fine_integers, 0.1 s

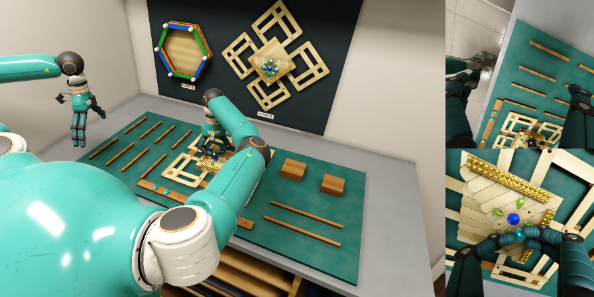R 608 -25 851, 0 0 -100, -43 90 0, 10, tips 0 -15 130, 12 11 130, -12 14 131. L 392 338 979, 1 0 -100, 94 33 1, 126, tips 0 88 138, 12 -86 139, -12 -87 139. Base. Camera -139 -399 1507, 73 33 -60, 42 -91 2
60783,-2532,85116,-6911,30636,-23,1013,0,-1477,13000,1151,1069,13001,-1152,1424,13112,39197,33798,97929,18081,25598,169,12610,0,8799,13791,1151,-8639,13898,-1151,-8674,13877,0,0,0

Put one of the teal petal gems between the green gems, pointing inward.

60769,-2587,84928,-6902,30636,-23,0,0,-1228,12869,1151,1038,13028,-1152,1138,12984,39196,33787,97934,18083,25597,171,12610,0,8821,13779,1151,-8614,13929,-1151,-8653,13878,5,-25,2
